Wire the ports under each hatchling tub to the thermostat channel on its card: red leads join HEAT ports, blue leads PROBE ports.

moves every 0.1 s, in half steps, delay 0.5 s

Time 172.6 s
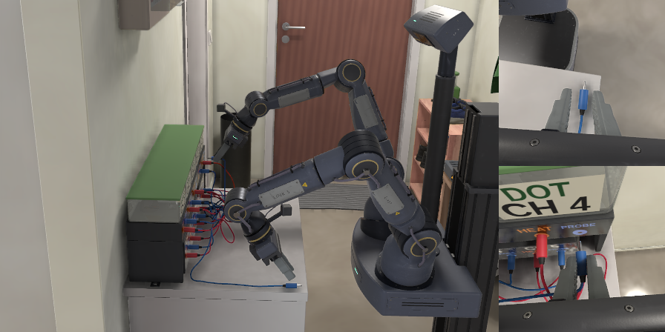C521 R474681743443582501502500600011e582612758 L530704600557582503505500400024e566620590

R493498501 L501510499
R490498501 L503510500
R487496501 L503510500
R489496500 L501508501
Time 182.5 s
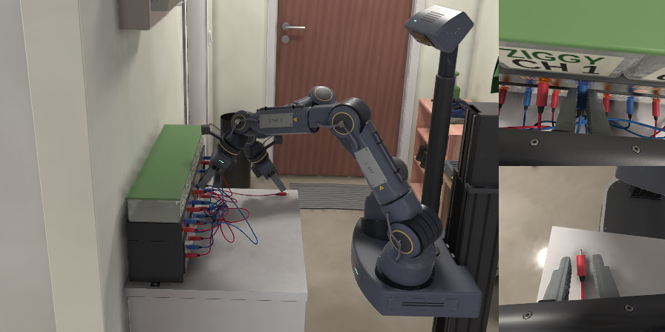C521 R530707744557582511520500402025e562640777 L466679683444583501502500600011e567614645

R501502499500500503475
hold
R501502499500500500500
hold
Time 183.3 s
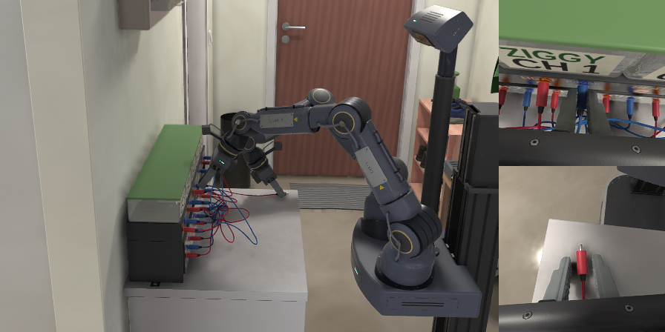C521 R530712745556582511519500402024e561642778 L466679683443582501502500600011e567614645

L503498497500500500529
hold
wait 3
L503498500
R508494497 L507490499
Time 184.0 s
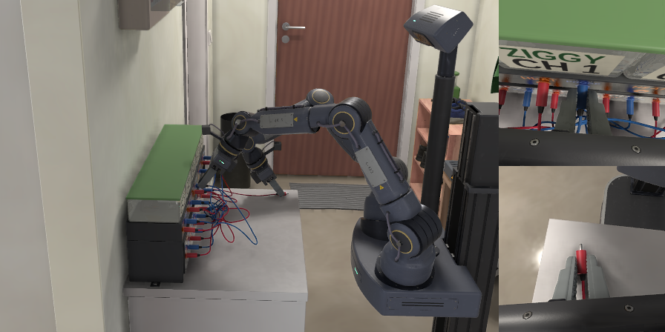C521 R530712745557582511519500402011e561642777 L466679683443582501503500600011e567614645

R518482496 L514476494
R530458493500508500500 L528460483
R538436487500516500500 L545446469500500497500
R532418479500534500500 L559436449
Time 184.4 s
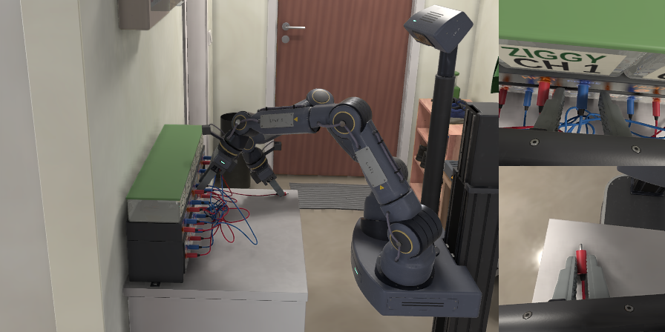C521 R530712745557582511519500402011e561642777 L467679683443582501502500600040e567614645

R515410465500558500500e544458496 L568434432500500494500
R488416455500578500500 L572440419500500492500
R466430452500586500500 L573446412500500492500
R449446452500588500500 L572460402500500492500
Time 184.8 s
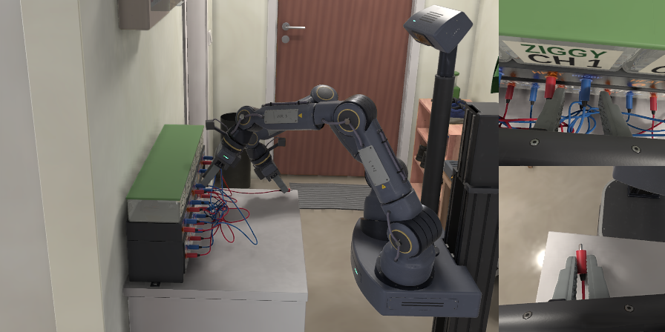C521 R534706744557582509515500401011e564639778 L470674681443582501502500600040e570612643

R438456452500592500500 L570476395499498490500
R432462452500594500500 L563494396499498490500
R430468454500594500500 L552512408499500490500
R430472454500592500500 L536522429499500493500
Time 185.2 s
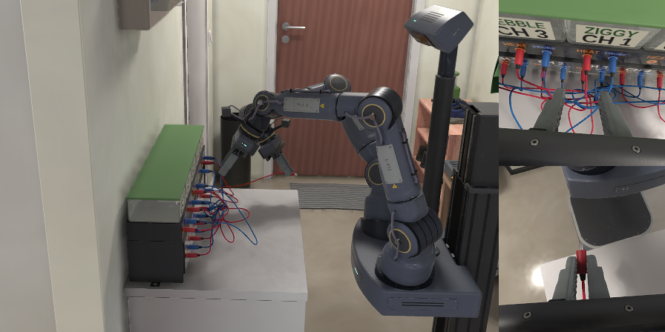C521 R535689737555582483470500404011e574630777 L485660667447585502503500600040e582604630

R432476455500592500500 L524526456500500494500
R430480457500594500500 L514520477
R433486459501594501500 L506510491
R436490459501596501500
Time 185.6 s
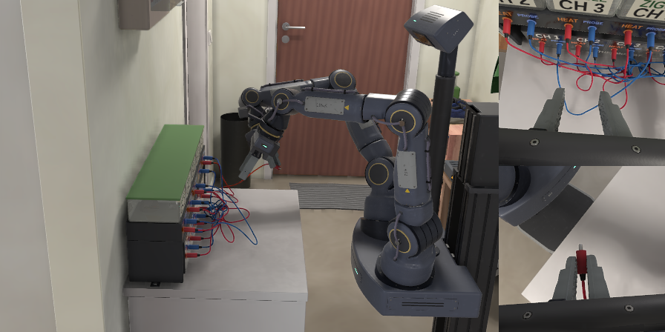C521 R520679726529582450413500450011e579623773 L500657644453588501502500600040e598601609

R440494461501594501500
R443498464501592501500
R450502468501584501500
R453504471501580501500
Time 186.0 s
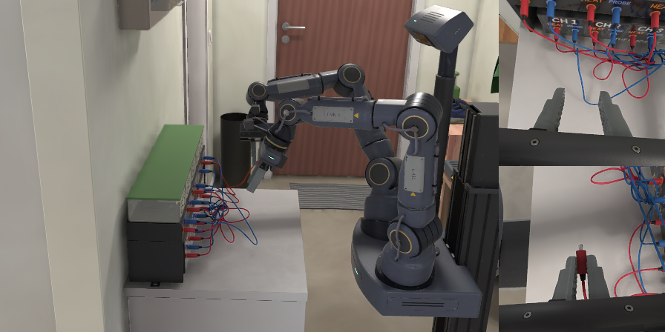C521 R507675717497582443400501507011e583618770 L503661639455589501503500600040e600601605

R453506473501576501500
R452508472501574501500
R449510475501570501500
R446514478501564501500
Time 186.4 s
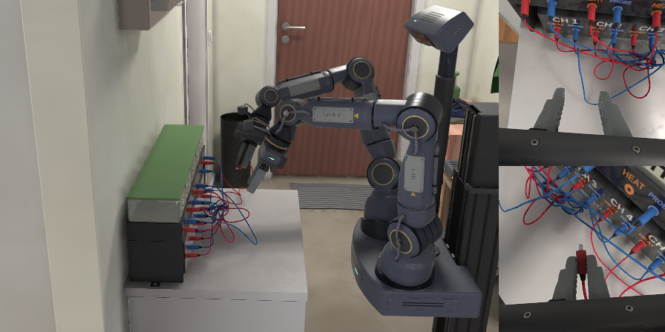C521 R494674709462582458426501568011e589611762 L503662638455589501502500600040e600601605

R450516485501550501500
R460516492500528500500e453516468
R479512499500512500500
R493506501
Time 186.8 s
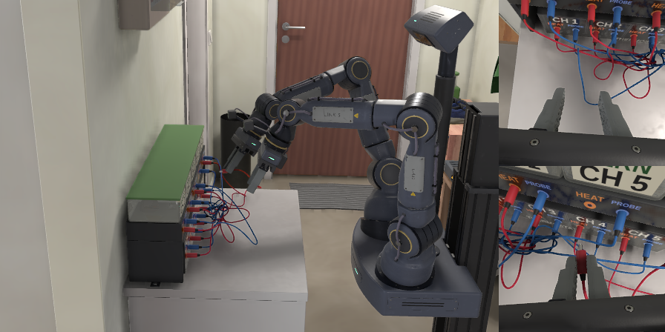C521 R483676703445582484472500596011e584608751 L503662639455589501502500600040e600601605

hold
hold
hold
hold
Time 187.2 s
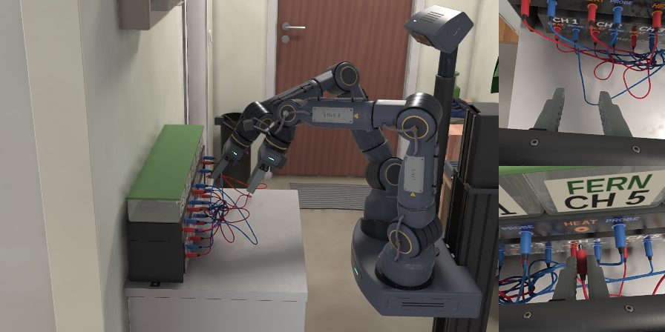C521 R473680701443582501502500600011e572611739 L503662638455589501502500600040e600602605

R501498501
L501500501
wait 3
R499498501
R496498501
R493498501
R492496503
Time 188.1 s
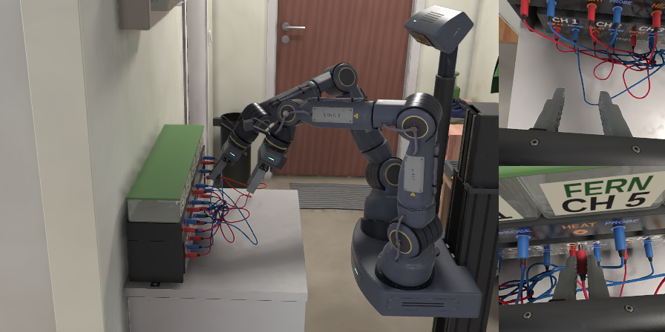C521 R473680701443582502503500600011e572611739 L503662639455589501502500600040e600602605

R490496501
R490498501
R492500500
R493498501
R492498500
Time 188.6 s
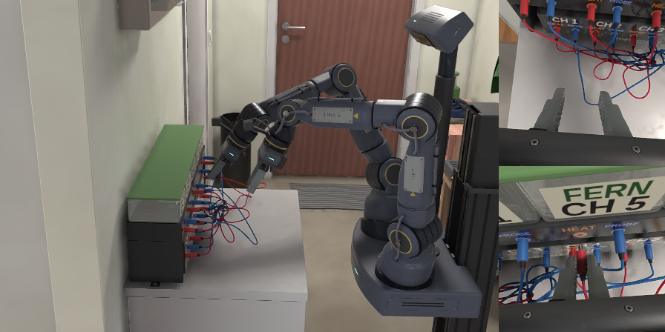C521 R472680701443582502502500600011e571611739 L503662639455589501502500600040e600602605

R490498501
R490498501
R489498500
R487498501
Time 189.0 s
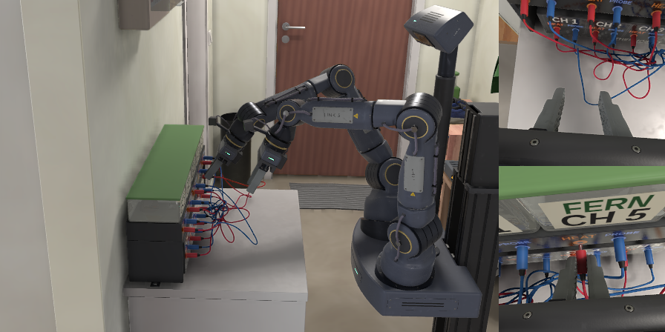C521 R470679701443582502503500600011e569612739 L503662639455589501502500600040e600602605

R487498501
R487498501
hold
hold
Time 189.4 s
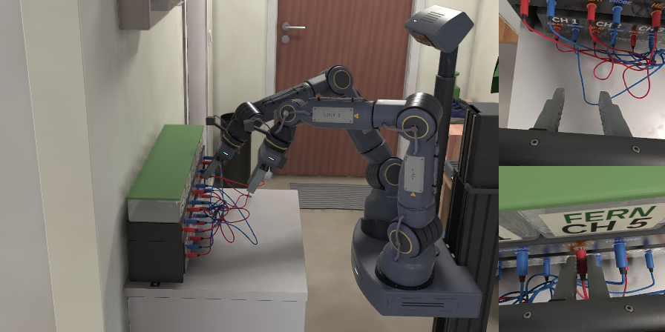C521 R468679701443582502502500600011e568613738 L503662639455589501502500600040e600602605

R496498501
R504500501
R506500500
hold
